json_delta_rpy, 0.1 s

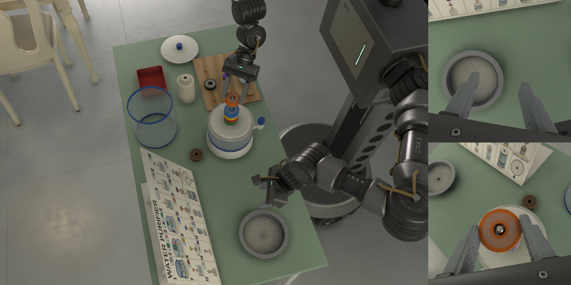R 497 8 996, 39 51 -77, 79 -61 0, 50. L 497 348 942, 32 -13 -94, -38 -92 0, 50. Camera 750 748 2077, -12 -47 -87, -97 25 0

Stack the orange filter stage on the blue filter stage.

{"right": {"position": {"x": 0.1, "y": 0.0, "z": -11.7}, "grip": 0.36}}
